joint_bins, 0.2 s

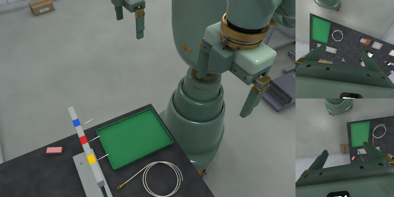R joints 122 10 -95 92 -99 108 -134, 411 14 382, 0 0 -100, 0 100 0, 110. L joints 144 63 -116 91 164 -138 79, 429 407 455, 0 0 -100, 0 100 0, 110. Torso joints 369. Camera 732 603 813, -36 -55 -76, -84 55 0

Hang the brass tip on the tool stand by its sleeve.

133 128 124 130 134 122 131 255 138 128 117 130 126 135 122 255 120
